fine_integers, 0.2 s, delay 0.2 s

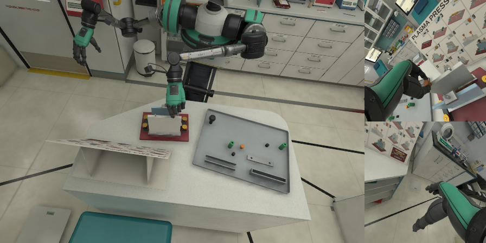R 398 -521 222, -1 0 -100, 98 -20 -1, 96, tips 15 -12 123, 21 106 124, 4 106 125, -13 107 122, -28 104 102. L 587 -34 205, 6 15 -99, -96 -26 -10, 5, tips 14 -33 124, 15 -61 125, 7 -45 63, -10 -43 56, -22 -42 51. Base. Camera 1055 84 868, -55 -9 -83, -27 96 8
39784,-52103,22189,-24281,-19879,143,9600,1498,-1206,12306,2109,10566,12423,397,10634,12532,-1252,10669,12162,-2813,10436,10222,58666,-3355,20522,-23706,18065,643,465,1410,-3322,12380,1541,-6084,12541,657,-4491,6254,-1034,-4288,5589,-2198,-4198,5109,0,0,0

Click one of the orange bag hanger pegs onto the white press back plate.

39905,-52099,22157,-24276,-19874,158,9600,1492,-1200,12307,2112,10562,12425,393,10631,12533,-1256,10666,12164,-2816,10434,10224,58652,-3288,20644,-23727,18092,753,0,1912,-5627,11479,2053,-3583,11446,649,-4442,6276,-1054,-4318,5563,-2160,-4198,5120,-9,6,1
